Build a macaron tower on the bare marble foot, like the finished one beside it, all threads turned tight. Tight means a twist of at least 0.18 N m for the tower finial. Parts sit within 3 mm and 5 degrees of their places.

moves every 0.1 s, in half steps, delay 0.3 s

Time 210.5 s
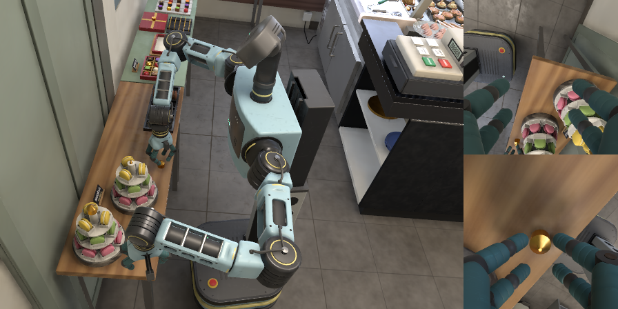C546 R466792512500600500582500558024t519480631i519520631m481521631r481480631e475711584 L473743381494598520404500472063t519540631i519460631m481460631r481540631e551701360

hold
hold
hold
hold
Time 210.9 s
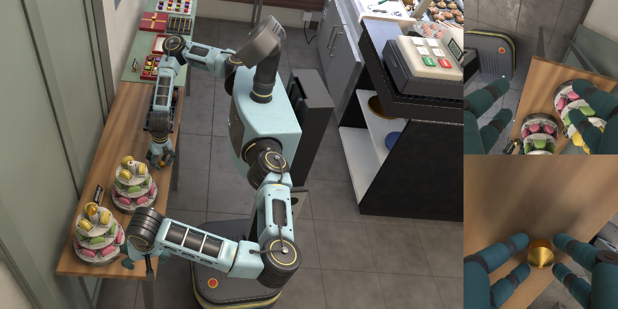C546 R466799512501600500582499557024t519480631i519520631m481521631r481480631e474714582 L473743381494598520404500472063t519540631i519460631m481460631r481540631e551701360

Rt500505500i500495500m500496500r500504500
hold
Rt500505500i500495500m500496500r500504500
Rt500505500i500495500m500496500r500504500
Rt500505500i500495500m500496500r500504500
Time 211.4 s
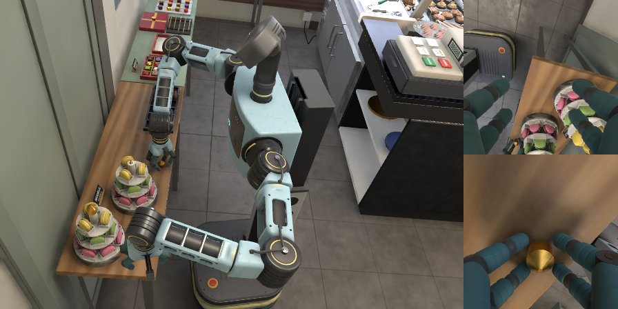C546 R466799512500600500582500557020t519482631i519519631m481519631r481482631e474714582 L473743381494598520404500472063t519540631i519460631m481460631r481540631e551701360

Rt500505500i500495500m500496500r500504500
Rt500505500i500495500m500496500r500504500
Rt500505500i500495500m500496500r500504500
Rt500505500i500495500m500496500r500504500
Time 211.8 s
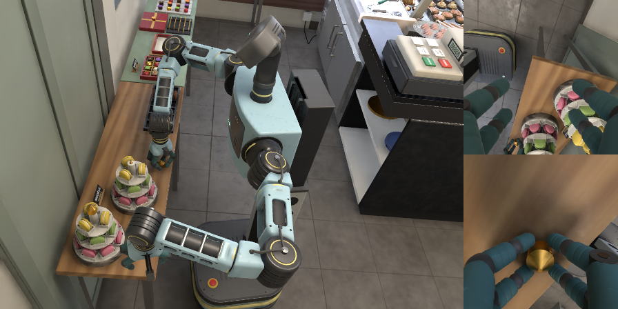C546 R466799512500600500582500557008t519488631i519513631m481515631r481486631e474714582 L473743381494598520404500472063t519540631i519460631m481460631r481540631e551701360

Rt499500500i500495500m500496501r500502501
Rm500498500r500499500
Rt500505498i500494497m500495498r500506498
Rt500510496i500489494m500490495r500512494
